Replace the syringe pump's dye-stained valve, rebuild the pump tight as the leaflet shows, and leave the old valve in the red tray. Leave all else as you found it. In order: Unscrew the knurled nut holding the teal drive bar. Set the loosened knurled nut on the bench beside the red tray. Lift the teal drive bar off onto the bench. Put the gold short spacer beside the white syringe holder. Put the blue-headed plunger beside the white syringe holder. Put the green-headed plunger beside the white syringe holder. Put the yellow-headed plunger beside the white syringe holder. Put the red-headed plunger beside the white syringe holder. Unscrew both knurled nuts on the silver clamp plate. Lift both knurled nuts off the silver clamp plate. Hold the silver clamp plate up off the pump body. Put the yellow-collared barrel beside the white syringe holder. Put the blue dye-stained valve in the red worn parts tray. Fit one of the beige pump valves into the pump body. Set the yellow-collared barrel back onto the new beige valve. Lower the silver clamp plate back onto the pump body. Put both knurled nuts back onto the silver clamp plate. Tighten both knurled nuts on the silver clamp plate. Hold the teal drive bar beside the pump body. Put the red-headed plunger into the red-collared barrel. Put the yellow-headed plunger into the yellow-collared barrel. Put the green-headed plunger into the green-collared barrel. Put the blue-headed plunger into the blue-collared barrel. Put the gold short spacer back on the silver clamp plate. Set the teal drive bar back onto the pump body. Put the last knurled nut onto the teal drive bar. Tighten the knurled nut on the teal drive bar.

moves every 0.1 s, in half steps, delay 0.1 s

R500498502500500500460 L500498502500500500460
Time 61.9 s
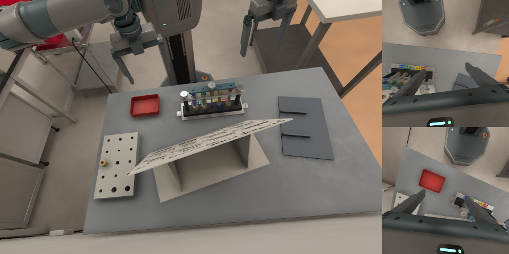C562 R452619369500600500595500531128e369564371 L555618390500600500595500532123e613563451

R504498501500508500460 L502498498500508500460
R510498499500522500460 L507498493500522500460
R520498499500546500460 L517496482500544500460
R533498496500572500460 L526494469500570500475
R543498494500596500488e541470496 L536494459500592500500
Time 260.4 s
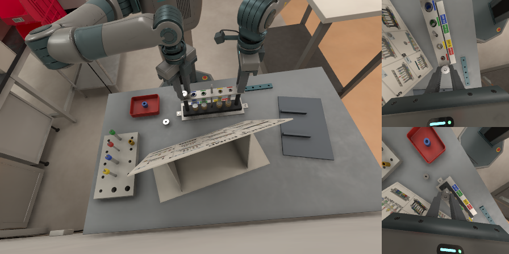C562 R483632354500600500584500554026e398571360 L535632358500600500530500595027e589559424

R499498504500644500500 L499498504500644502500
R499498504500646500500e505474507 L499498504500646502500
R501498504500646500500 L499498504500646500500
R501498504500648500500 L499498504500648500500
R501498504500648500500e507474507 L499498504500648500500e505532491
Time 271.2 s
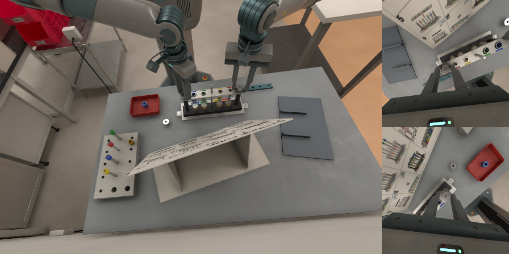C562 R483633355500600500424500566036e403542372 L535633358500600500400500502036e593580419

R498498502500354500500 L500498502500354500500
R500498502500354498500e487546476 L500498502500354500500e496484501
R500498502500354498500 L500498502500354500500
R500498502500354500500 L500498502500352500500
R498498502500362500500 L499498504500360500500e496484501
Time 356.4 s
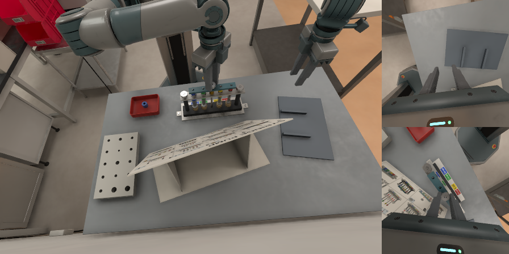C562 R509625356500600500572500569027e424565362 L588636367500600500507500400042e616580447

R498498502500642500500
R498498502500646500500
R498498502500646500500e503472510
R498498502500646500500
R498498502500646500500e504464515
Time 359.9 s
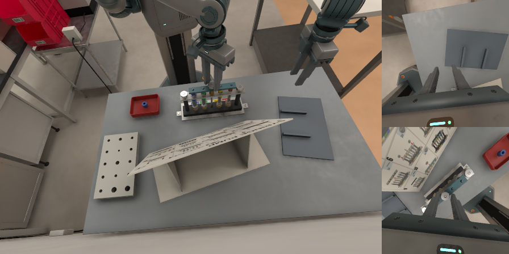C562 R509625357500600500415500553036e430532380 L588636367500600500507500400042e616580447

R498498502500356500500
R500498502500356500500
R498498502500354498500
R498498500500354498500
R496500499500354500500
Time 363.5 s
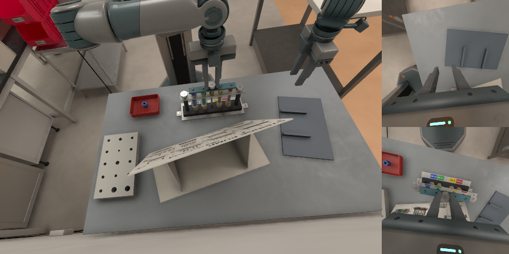C562 R509625356500600500600500491026e424560364 L588636367500600500507500400042e616580447

R498500502500646500500
R498500502500646500500e506466515
R498500502500646500500
R498500502500648500500
R498500502500648500500
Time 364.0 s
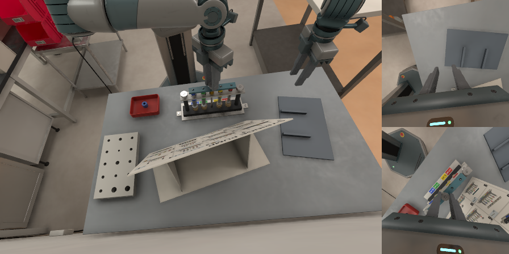C562 R509625356500600500533500406026e424553367 L588636367500600500507500400042e616580447

R498500502500646500500e511462520
R498500502500646500500
R498500502500646500500
R498500502500646500500
R498500502500646500500e519460527
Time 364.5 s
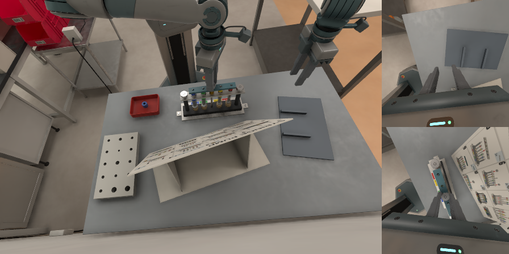C562 R509625356500600500435500424026e425544371 L588636367500600500507500400042e616580447

R498500502500646500500
R498500502500648500500
R498500502500648500500
R498500502500646500500e529456538
R498500502500646500500
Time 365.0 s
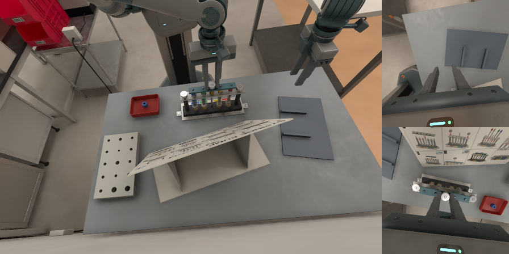C562 R509625356500600500400500508026e429535378 L588636367500600500507500400042e616580447

R498500502500646500500
R498500502500618500500
R498500502500572500500
hold
hold
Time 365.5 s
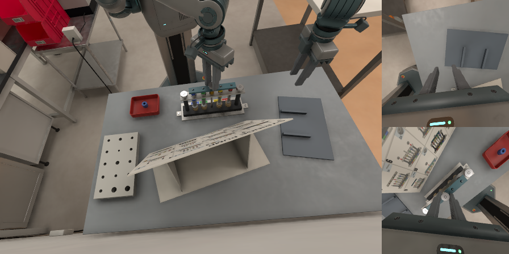C562 R509625356500600500438500578026e433528385 L588636367500600500507500400042e616580447

hold
hold
R498498502500500500510
hold
hold
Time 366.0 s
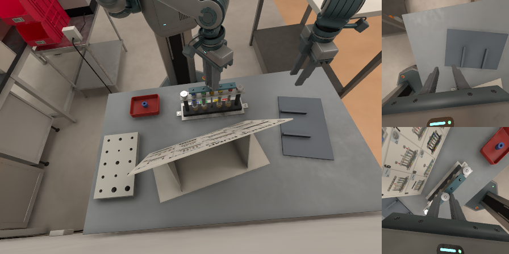C562 R509625356500600500440500580036e433528385 L588636367500600500507500400042e616580447

hold
R498498502500488500500
R498498502500448500500e485538464
R496500501500404500500
R496500499500374500500
R496498499500360500500
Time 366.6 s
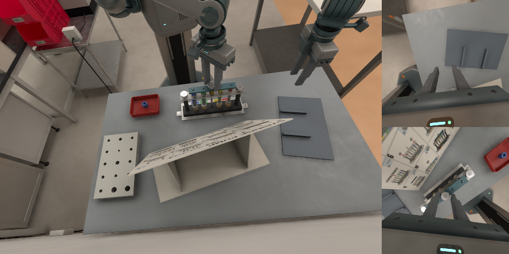C562 R509625357500600500412500548036e430534379 L588636367500600500507500400042e616580447

R498498500498356500500
R498498502500354500500
R496498501500354500500
R496498501500354500500e492550469
R496498501500354498500
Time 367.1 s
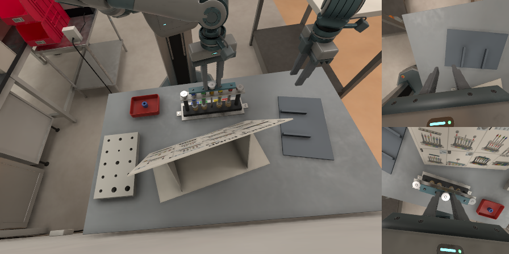C562 R509625357500600500409500458036e426544371 L588636367500600500507500400042e616580447

R498498502500354500500
R498498502500354500500e499546476
R498498502500354500500
R498500500500354500500
R498500502500354500500e499540482
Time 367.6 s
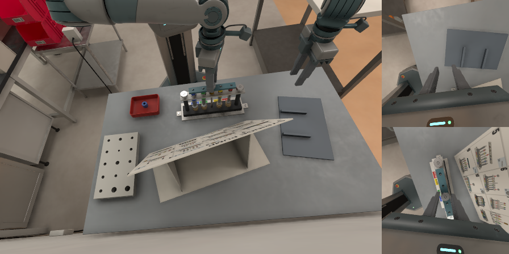C562 R509625356500600500501500400036e424553367 L588636367500600500507500400042e616580447

R498500502500354500500
R498498502500356500500
R498498502500358500500e504530488
R496498501500362500500e503522492
R498498502500362500500
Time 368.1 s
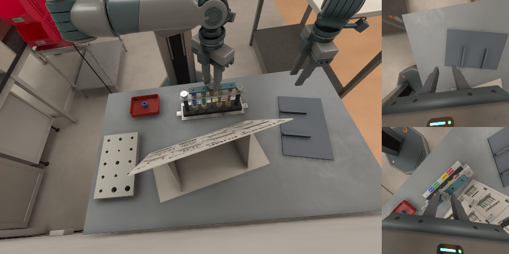C562 R509625356500600500586500449036e423559364 L588636367500600500507500400042e616580447

R498498502500358500500
R498498502500356500500e506532489
R498498502500354500500
R496500501500354500500
R498498502500360500500
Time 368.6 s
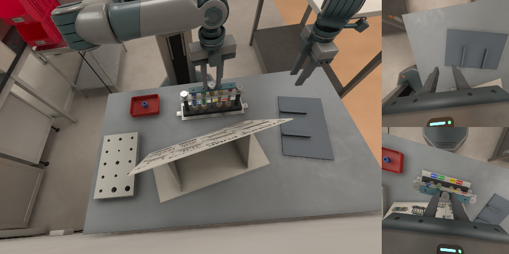C562 R509625356500600500593500537036e424565362 L588636367500600500507500400042e616580447

R496500501500396500500e507518495
R498498500500440500500
R498498502
R498498502498494500464
hold
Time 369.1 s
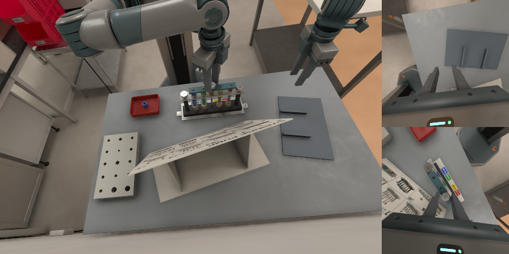C562 R509625356500600500558500581031e424567361 L588636367500600500507500400042e616580447

R498498502500500500500
hold
R498498502500506500500
R498498502500542500500
R498498502500586500500
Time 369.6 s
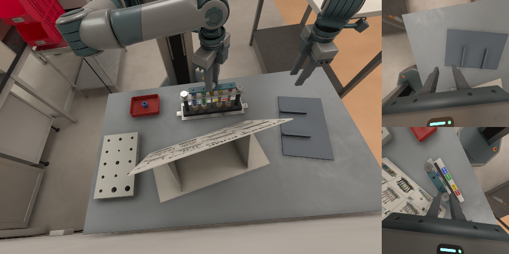C562 R509625356500600500568500574027e424566361 L588636367500600500507500400042e616580447

R498498502500622500500
R498498502500638500500
R498498502500644500500e503470510
R498498502500646500500
R498498502500646500500
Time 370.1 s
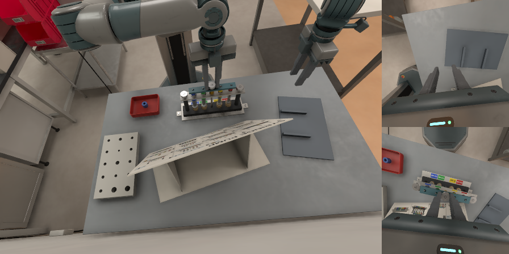C562 R509625356500600500600500495027e424561363 L588636367500600500507500400042e616580447

R498498502500646500500
R498498502500646500500
R498498502500646500500e506466515
R498498502500648500500
R498498502500648500500
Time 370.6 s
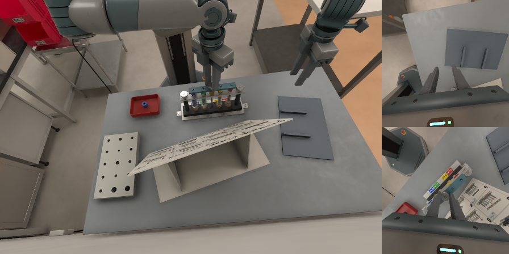C562 R509625356500600500537500407027e424554366 L588636367500600500507500400042e616580447

R498498502500646500500
R498498502500646500500e509462519
R498498502500646500500
R498498502500646500500
R498498502500646500500
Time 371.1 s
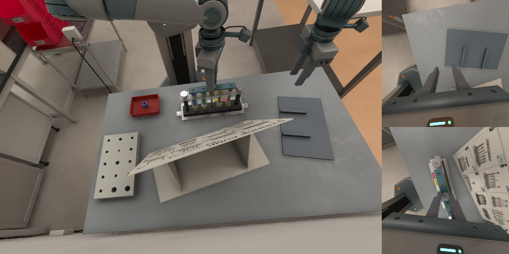C562 R509626356500600500438500421027e425546370 L588636367500600500507500400042e616580447

R498498502500646500500e516458528
R498498502500648500500
R498498502500648500500
R498498502500646500500 L498496502
R498498502500646500500
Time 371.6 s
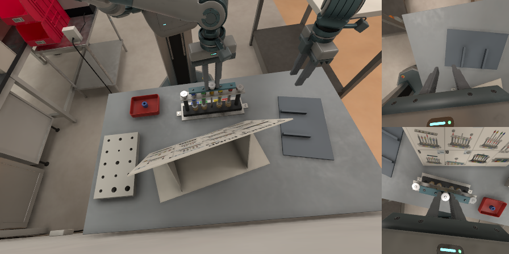C562 R509626356500600500401500513027e428537376 L588636367500600500507500400042e616580447

R498498502500648500500e531456541
R498498500500648500500
R496498499500648502500
R496498499500644500500
R496498499500608500500
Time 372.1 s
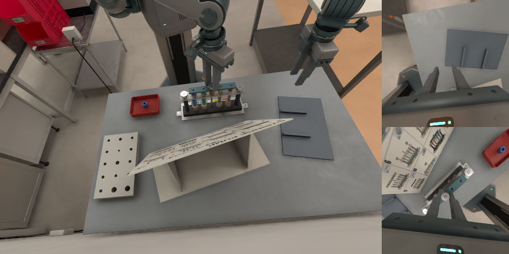C562 R509626356500600500460500591027e434527385 L588636367500600500507500400042e616580447

R498498502498562500500
hold
hold
R498496502500504500500
hold
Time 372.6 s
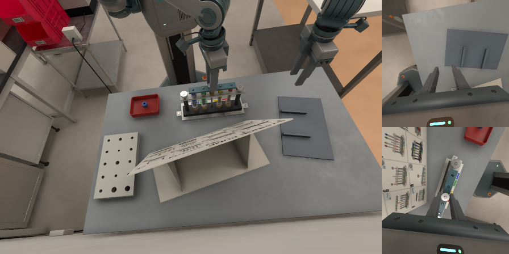C562 R509626356500600500476500597027e436525388 L588636367500600500507500400042e616580447

hold
R496496501500502500517
hold
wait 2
R498492502
R498478502
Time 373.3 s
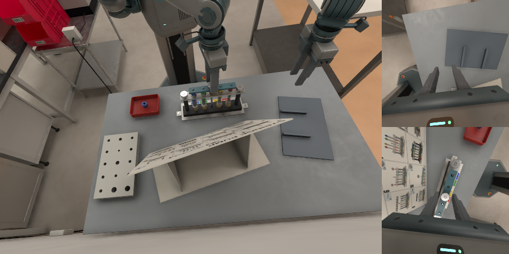C562 R509625356500600500477500597044e436525388 L588636367500600500507500400042e616580447

R494456503
R485436508
R463432517500500500516
R433448529
R405468541
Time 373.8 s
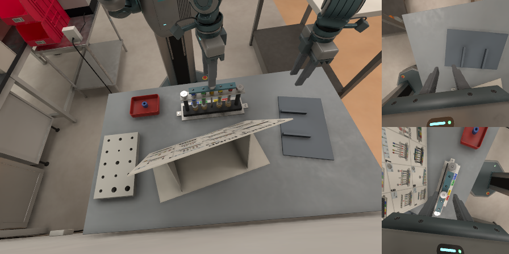C562 R502614359500600500477500597060e430519392 L588636367500600500507500400042e616580447

R386484549
R377492556
R373496557e377484515
R377500558e375494511
R384500553e375510501
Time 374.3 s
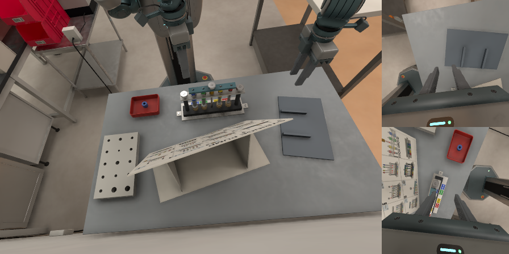C562 R480613369500600499477501597060e406513398 L588636367500600500507500400042e616580447

R401500545e391518497
R425498534
R451498521
R472498514
R485500508
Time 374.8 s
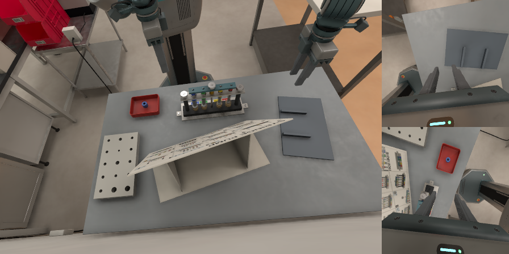C562 R465613376500600500477500597060e389515399 L588636367500600500507500400042e616580447

hold
hold
hold
hold
hold
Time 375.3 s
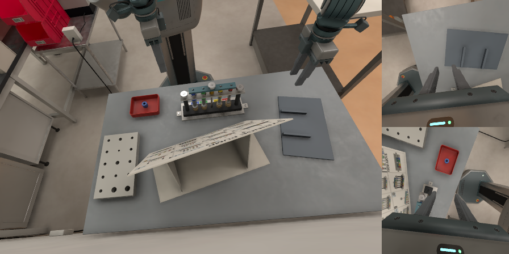C562 R465613376500600500477500597060e388515399 L588636367500600500507500400042e616580447

hold
hold
R498498502
hold
hold
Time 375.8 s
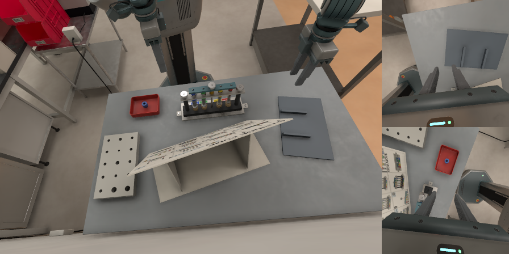C562 R465613376500600500477500597060e388515399 L588636367500600500507500400042e616580447

done
